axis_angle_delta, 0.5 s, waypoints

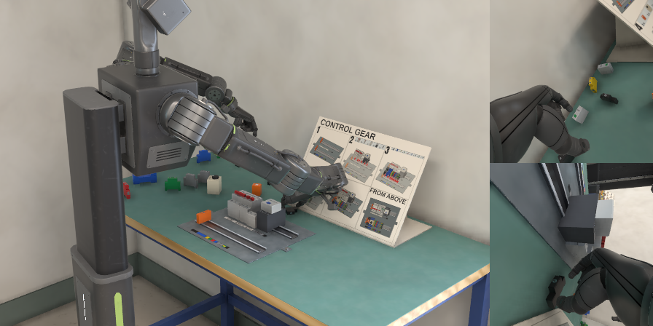R 519 23 27, 23 67 -70, -94 33 0, 21, tips 13 16 104, 12 63 105, 6 36 62, -8 34 55, -18 33 50. L 552 353 149, 0 0 -100, -98 20 0, 34, tips 13 -7 104, 13 -71 106, 5 -36 62, -9 -34 55, -18 -33 50. Base. Camera -688 -1730 973, 48 80 -35, 86 -51 -1

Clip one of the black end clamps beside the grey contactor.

right position: 0.1 0.0 -2.0; rotation: -0.41 -0.29 -0.87 0.8; gripper: 2.1; thumb: 0.0 0.0 0.0; index: 0.0 0.0 0.0; middle: 0.0 0.0 0.0; ring: 0.0 0.0 0.0; little: 0.1 0.0 0.0
left position: 0.0 0.0 0.0; gripper: 3.4; thumb: 0.0 0.0 0.0; index: 0.0 0.0 0.0; middle: 0.0 0.0 0.0; little: -0.1 0.0 -0.1
base: 0.0 0.0 0.0
